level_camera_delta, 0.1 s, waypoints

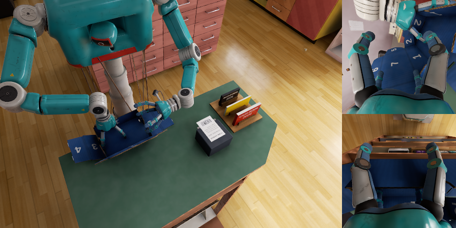R -272 907 544, 2 100 -3, 97 -3 -26, 126, tips 0 -73 123, 73 0 123, 0 72 123, -73 0 123. L -112 793 545, -88 11 -47, -36 52 78, 123, tips 0 68 123, 67 0 123, 0 -68 123, -64 0 124. Base. Camera 918, 1 81 59, 100 -1 0

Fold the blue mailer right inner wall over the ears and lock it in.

R499508501503502503500t500500500i500500500m500500501r508500503 L492509517500500500501t500500500i500500500m500499500r496500499 B500500500
